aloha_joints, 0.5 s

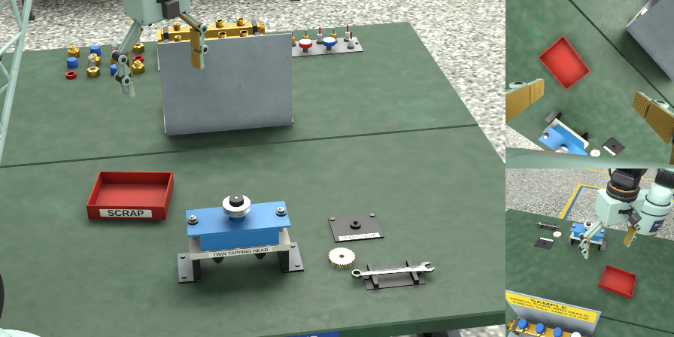R joints 62 34 92 0 53 -59, 415 -711 291, 0 0 -100, -5 -100 0, 176. Torso joints 156. Base. Camera -879 233 1137, 60 -56 -57, -70 -72 -3
[1.075, 0.600, 1.612, -0.002, 0.931, -1.027, 1.00, 0.156, 0.000, 0.000, 0.000]

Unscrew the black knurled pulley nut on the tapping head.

[1.173, 0.536, 1.788, 0.002, 0.812, -0.759, 0.64, 0.156, 0.000, 0.000, 0.000]
